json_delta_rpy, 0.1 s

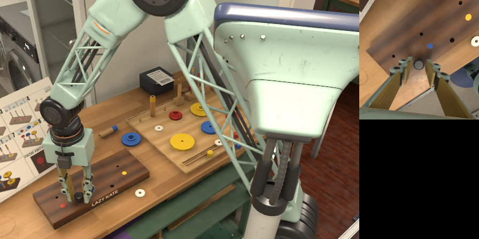R 564 306 74, 0 0 -100, -70 -71 0, 39. Base. Camera -236 603 1012, 59 -52 -62, -64 -77 4

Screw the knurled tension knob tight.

{"arm": {"position": {"x": 0.0, "y": -0.3, "z": 0.2}, "rotation": {"roll": -0.2, "pitch": -0.2, "yaw": 8.9}}}
